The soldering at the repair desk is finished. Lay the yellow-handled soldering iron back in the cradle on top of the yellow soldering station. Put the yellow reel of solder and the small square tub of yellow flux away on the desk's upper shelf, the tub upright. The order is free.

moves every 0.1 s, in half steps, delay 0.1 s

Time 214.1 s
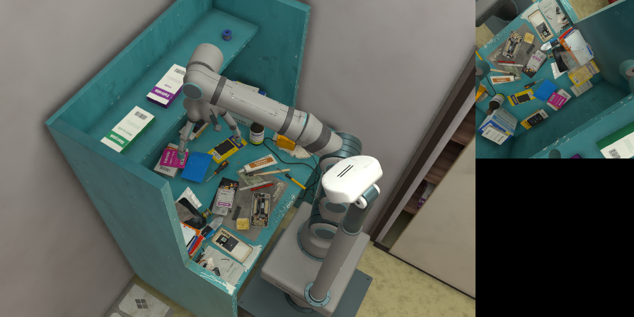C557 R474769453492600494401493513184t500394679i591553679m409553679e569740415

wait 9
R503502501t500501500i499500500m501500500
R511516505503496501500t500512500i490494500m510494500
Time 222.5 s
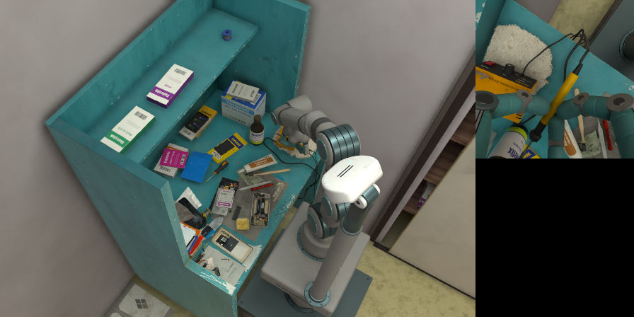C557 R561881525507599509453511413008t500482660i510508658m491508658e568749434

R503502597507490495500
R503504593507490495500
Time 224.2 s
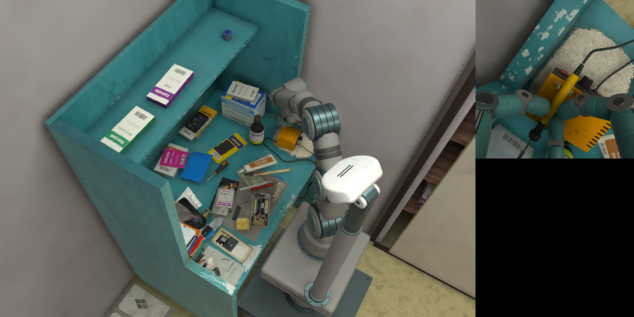C557 R561891555509598515464517408008t500482660i509508658m491507658e562759457

R500514500
R500508500
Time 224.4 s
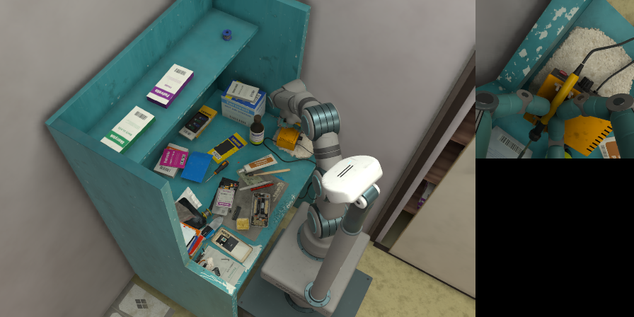C557 R561893555509598515464517408008t500482660i509508658m491508658e562760458

hold
hold
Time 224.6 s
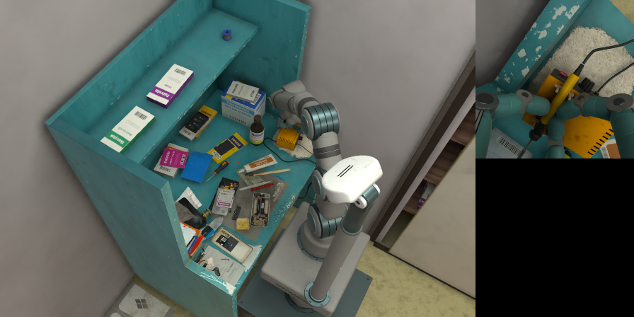C557 R561894555509598515464517408008t500482660i509508658m491508658e562760458

R500498500t500504497i498497498m502497498
Rt500501499i499499499m501499499
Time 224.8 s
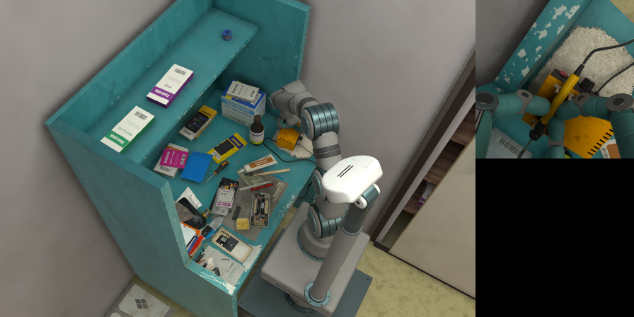C557 R561894555509598515464517408008t500482660i509508658m491508658e562760458

R500496500t500499500i501501500m499501500
R500496500t500497500i503502500m497502500
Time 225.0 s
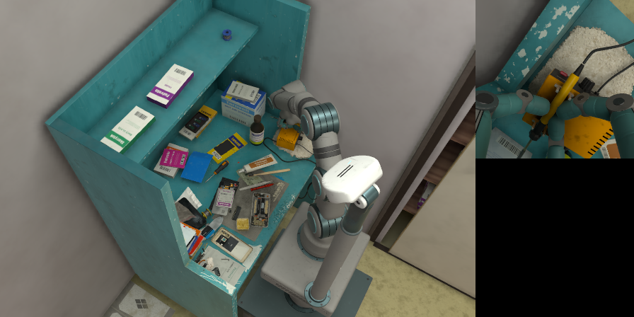C557 R561894555509598515464517408009t500482661i509508658m491508658e562760458

R500496500t500495499i505502500m495502500
Rt500493500i510504502m490504502
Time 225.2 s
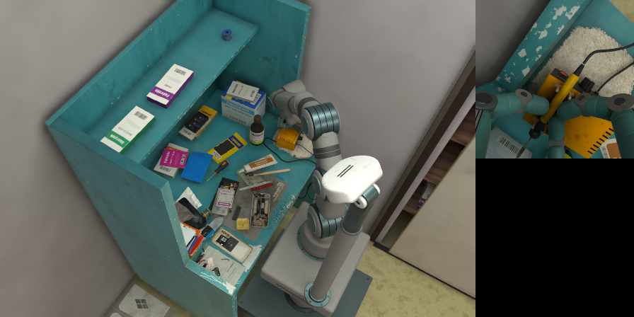C557 R561893555509598515464517408011t500480661i510509658m490509658e562760458

Rt500496500i509503502
Rm493502503
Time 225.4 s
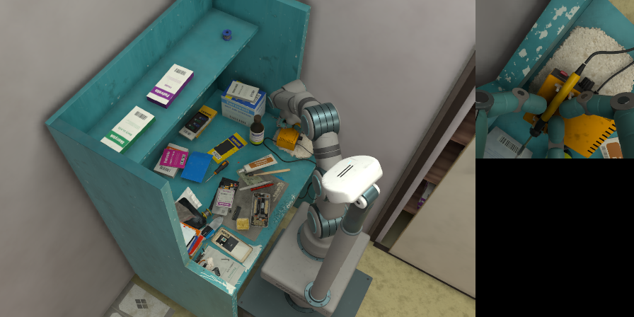C557 R561893555509598515464517408023t500475660i517511659m484511659e562760458

Ri503501501
R500496500
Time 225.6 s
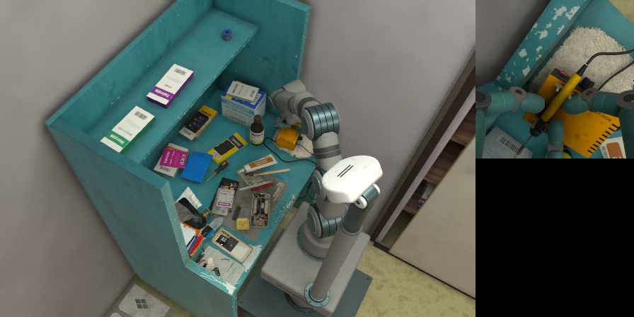C557 R561893555509598515464517408029t500475660i520512660m480512660e562760458

R499480498i501500501
R497462492
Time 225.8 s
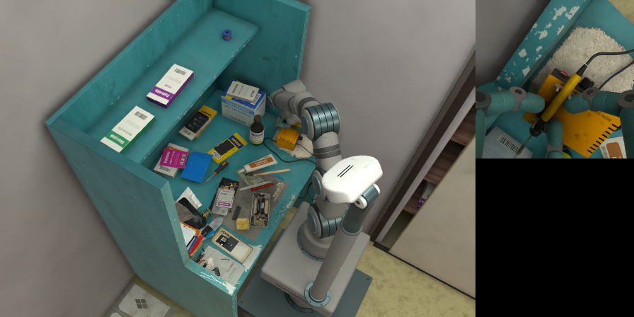C557 R561892555509598515464517408030t500475660i521513660m479512661e562759457

R494444473498500504500
R493436451497500509500
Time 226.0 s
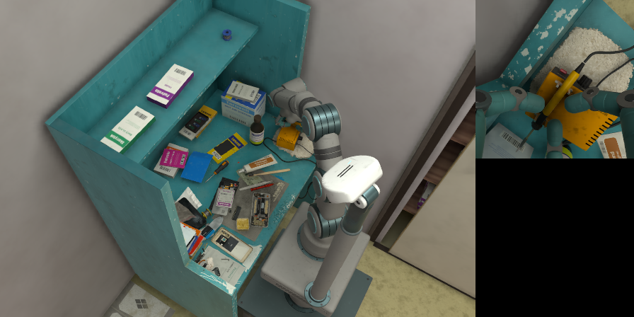C557 R560887553509598515464517408030t500475660i521513661m479512661e564756453

R492442428499498516500
R492456406496498519500
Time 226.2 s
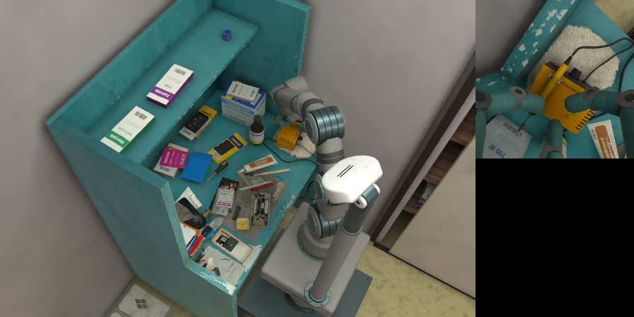C557 R560882549506599515464516408030t500475660i521513661m479512661e565754449

R493464398496498522500
R493466398494498523500
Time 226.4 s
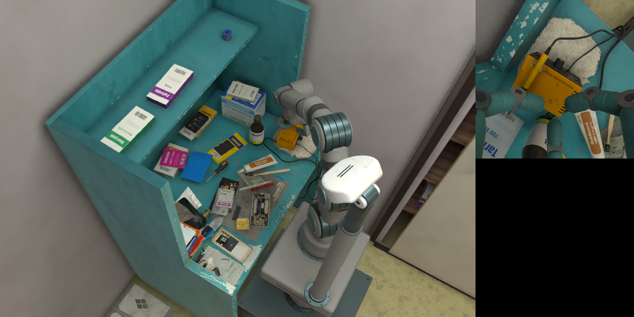C557 R558876536497599514464512408030t500475660i521513661m479512661e570748433

R492466399493498522500
R491466402493498522500
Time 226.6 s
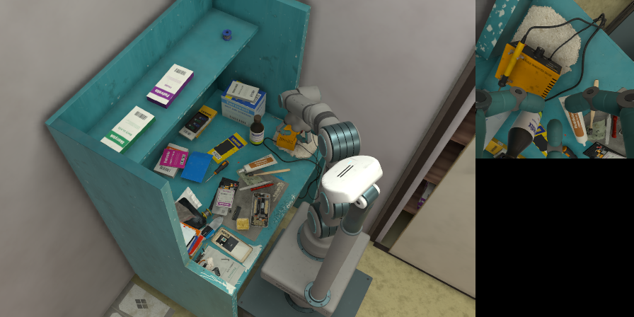C557 R558873528490599513463509407030t500475660i521513661m479512661e571746428

R494470412495498521500
R495476426495500518500
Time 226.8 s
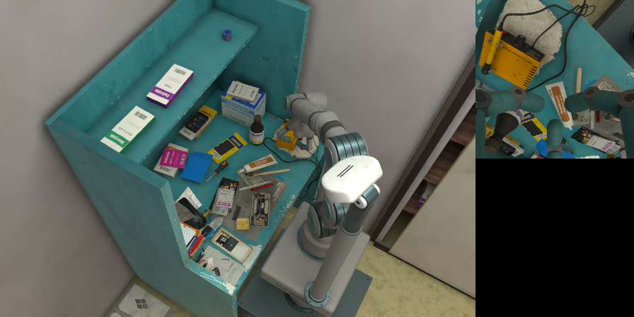C557 R556868514480597512464504407030t500475660i521513661m479512661e576745412

R496484445496500512500
R498488465496498508500
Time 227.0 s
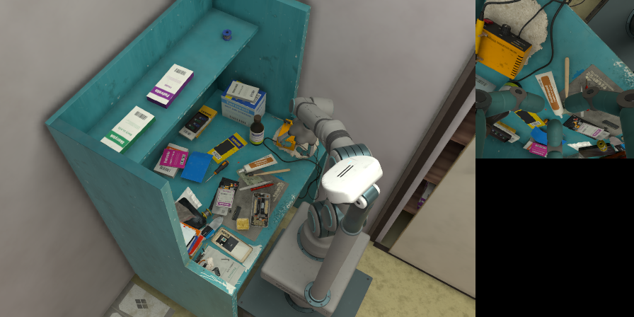C557 R555866507474596511463501407030t500475660i521513661m479512661e577745406

R499494484
hold
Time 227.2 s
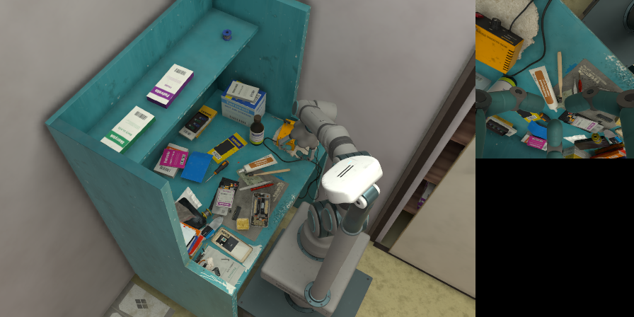C557 R555865504472596510464499407030t500475660i521513661m479512661e577745404

hold
hold
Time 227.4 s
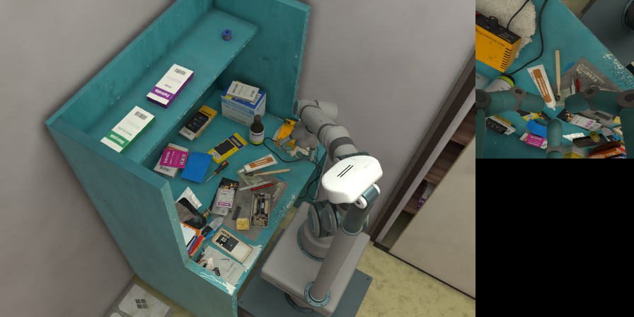C557 R555865504472596509464499407030t500475660i521513661m479512661e577745404

Rt500497504i503502503m497502503
Rt500484513i518510514m482510514
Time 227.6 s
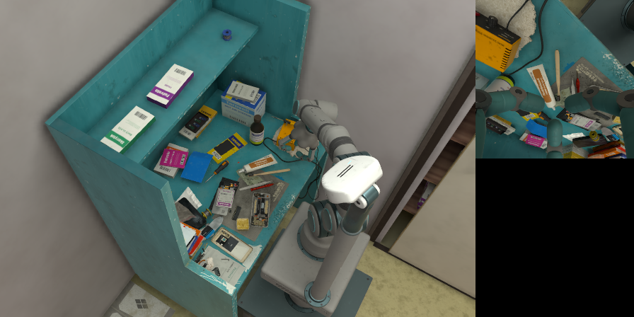C557 R555865504472596509464499407031t500474661i522513662m478513662e577745404

Rt500454521i543524521m457525521
Rt500432514i559534514m441534514
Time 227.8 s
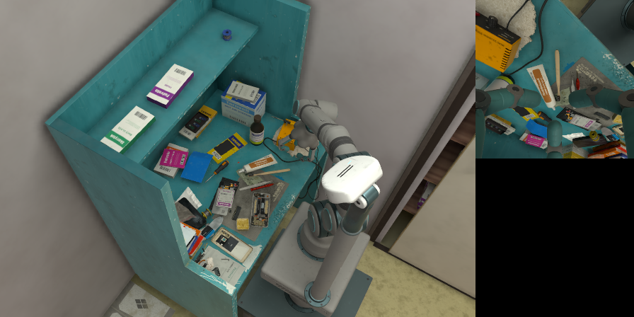C557 R555865504472596509464498407074t500454676i541524677m459523677e577745404

Rt500445503i550529502m449529502
Rt500469497m471517496
